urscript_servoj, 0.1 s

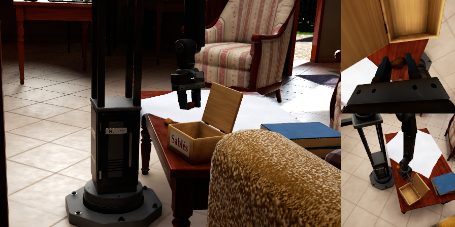R joints -32 88 90 -1 -8 21, 361 173 127, 15 10 -98, 21 -97 -7, 37. Camera 1801 -364 513, -92 30 -26, 30 95 5
servoj([-0.5671, 1.5290, 1.5705, -0.0126, -0.1439, 0.3692])
rq_move(154)

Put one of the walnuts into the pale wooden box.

servoj([-0.4722, 1.5760, 1.4187, -0.0344, -0.0916, 0.3115])
rq_move(201)
